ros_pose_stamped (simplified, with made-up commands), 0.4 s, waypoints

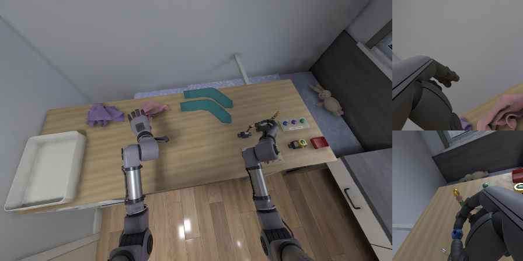R 542 -385 1006, 84 14 -52, 10 -99 -12, 5, tips 15 31 108, 22 58 109, 5 44 63, -12 42 56, -28 40 51. L 606 209 1017, 52 24 -82, -80 -21 -57, 96, tips 15 12 123, 26 -105 124, 5 -106 125, -16 -106 122, -40 -102 103. Base. Camera 221 -7 1673, 43 -5 -90, -12 -99 0
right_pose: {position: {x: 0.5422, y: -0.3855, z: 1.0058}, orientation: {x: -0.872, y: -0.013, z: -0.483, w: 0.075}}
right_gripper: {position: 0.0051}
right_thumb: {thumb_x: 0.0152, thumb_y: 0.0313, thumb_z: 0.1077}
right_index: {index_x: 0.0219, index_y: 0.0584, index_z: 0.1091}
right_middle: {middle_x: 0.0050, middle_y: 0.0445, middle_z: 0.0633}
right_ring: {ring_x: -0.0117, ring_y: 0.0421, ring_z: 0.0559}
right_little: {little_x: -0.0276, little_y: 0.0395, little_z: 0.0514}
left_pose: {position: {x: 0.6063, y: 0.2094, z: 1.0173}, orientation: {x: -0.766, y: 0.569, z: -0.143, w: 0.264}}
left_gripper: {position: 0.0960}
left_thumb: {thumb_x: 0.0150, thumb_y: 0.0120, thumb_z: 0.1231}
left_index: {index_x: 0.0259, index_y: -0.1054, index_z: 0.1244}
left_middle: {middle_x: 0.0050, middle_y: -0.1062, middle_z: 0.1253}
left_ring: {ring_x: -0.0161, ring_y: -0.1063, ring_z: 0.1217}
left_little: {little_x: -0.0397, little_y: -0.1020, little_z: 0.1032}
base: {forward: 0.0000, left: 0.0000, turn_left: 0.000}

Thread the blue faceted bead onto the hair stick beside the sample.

right_pose: {position: {x: 0.5679, y: -0.3468, z: 1.0110}, orientation: {x: -0.844, y: 0.038, z: -0.532, w: 0.057}}
right_gripper: {position: 0.0000}
right_thumb: {thumb_x: 0.0165, thumb_y: 0.0372, thumb_z: 0.1055}
right_index: {index_x: 0.0220, index_y: 0.0535, index_z: 0.1063}
right_middle: {middle_x: 0.0050, middle_y: 0.0445, middle_z: 0.0632}
right_ring: {ring_x: -0.0115, ring_y: 0.0414, ring_z: 0.0563}
right_little: {little_x: -0.0274, little_y: 0.0396, little_z: 0.0513}
left_pose: {position: {x: 0.6065, y: 0.2093, z: 1.0174}, orientation: {x: -0.767, y: 0.570, z: -0.140, w: 0.259}}
base: {forward: 0.0002, left: 0.0002, turn_left: 0.000}
